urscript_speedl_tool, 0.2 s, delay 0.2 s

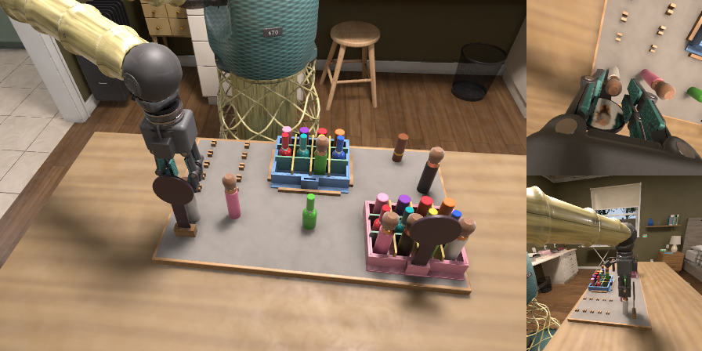R -183 526 506, 0 100 0, 99 0 -14, 40. Camera 679, -3 72 69, 100 5 0

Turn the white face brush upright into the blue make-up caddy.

speedl(in_tool([0.002, 0.001, 0.015, 0.00, 0.00, 0.00]), a=5)
rq_move(164)
